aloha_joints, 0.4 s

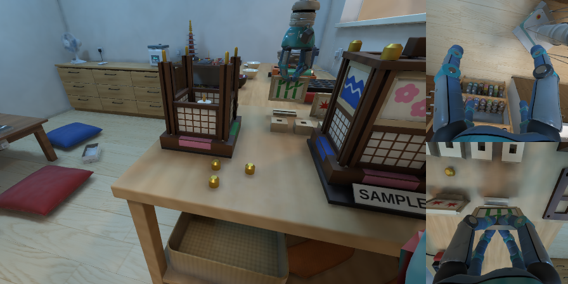R joints 71 92 -83 77 106 -75 4, 434 -606 114, 0 0 -100, 99 -10 0, 11, tips 0 -12 122, 12 0 122, 0 12 122, -12 0 122. L joints 111 102 -81 115 -62 103 -51, 338 407 332, 0 0 -100, 0 -100 0, 126, tips 0 73 123, 73 0 123, 0 -73 123, -73 0 123. Torso joints 393. Base. Head -41 30. Camera 146 -59 229, 66 -57 -50, -65 -76 0
[1.935, 1.780, -1.419, 2.014, -1.076, 1.801, -0.889, 1.00, 0.000, 0.073, 0.123, 0.073, 0.000, 0.123, 0.000, -0.073, 0.123, -0.073, 0.000, 0.123, 1.242, 1.614, -1.453, 1.347, 1.845, -1.313, 0.069, 0.09, 0.000, -0.012, 0.122, 0.012, 0.000, 0.122, 0.000, 0.012, 0.122, -0.012, 0.000, 0.122, 0.393, 0.000, 0.000, 0.000, -0.711, 0.522]

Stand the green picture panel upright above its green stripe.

[1.935, 1.780, -1.419, 2.014, -1.076, 1.801, -0.890, 1.00, 0.000, 0.073, 0.123, 0.073, 0.000, 0.123, 0.000, -0.073, 0.123, -0.073, 0.000, 0.123, 1.326, 1.655, -1.383, 1.470, 1.821, -1.441, -0.105, 0.00, 0.000, 0.005, 0.111, -0.014, 0.000, 0.104, 0.000, -0.012, 0.106, 0.014, 0.000, 0.104, 0.393, 0.000, 0.000, 0.000, -0.710, 0.522]
